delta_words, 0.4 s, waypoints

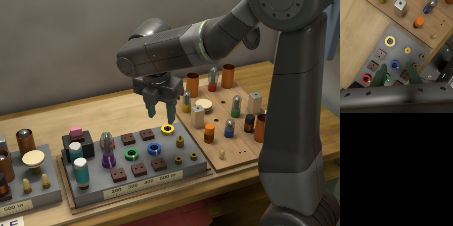R -14 615 835, 8 98 16, 88 0 -47, 44. Base. Camera 1575, 1 59 81, 100 -1 0

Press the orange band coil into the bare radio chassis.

R right 128 down 58 away 63 tipaway 8 cw 10 tipright 5
